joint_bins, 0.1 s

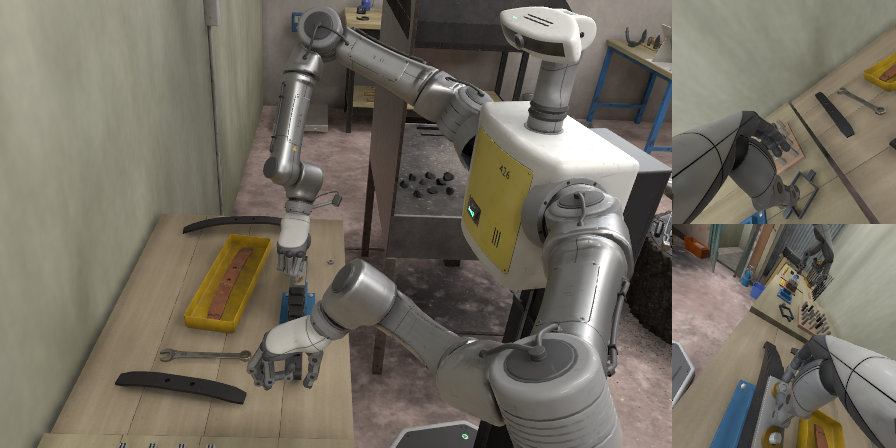R joints 105 60 -137 117 -144 -1 -127, 471 -203 149, 1 0 -100, 37 93 0, 6, tips 17 35 123, 18 67 124, 7 47 80, -11 44 71. L joints 74 72 -96 139 30 -63 92, 542 196 233, 0 0 -100, -98 18 0, 50, tips 13 -17 134, 26 -84 135, 7 -84 135, -11 -44 72. Torso joints 814. Base. Camera 623 850 939, -19 -83 -52, -98 19 5

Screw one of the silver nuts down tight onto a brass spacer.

102 149 164 141 136 169 133 0 128 131 126 128 125 126 128 128 128 128 128 128 128 128 128 128 128 128 128 124 128 128 128 128 128 128 128 128 128 128 128 128 128 128 128 128
